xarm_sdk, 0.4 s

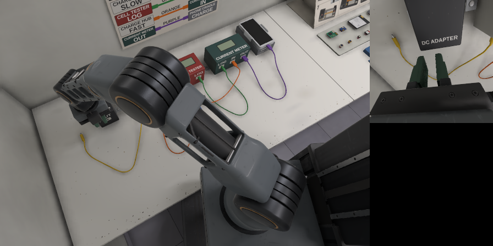R 496 -299 99, -1 0 -100, -90 -43 1, 18. Base. Camera 230 64 793, -2 -43 -90, -100 7 -1
arm.set_servo_cartesian([495.6, -298.6, 98.7, 179.4, 0.2, -64.6])
arm.set_gripper_position(166)
base.move(0.0, 0.0, 0.0)

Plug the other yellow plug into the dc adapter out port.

arm.set_servo_cartesian([569.9, -266.8, 98.9, 179.4, 0.2, -64.1])
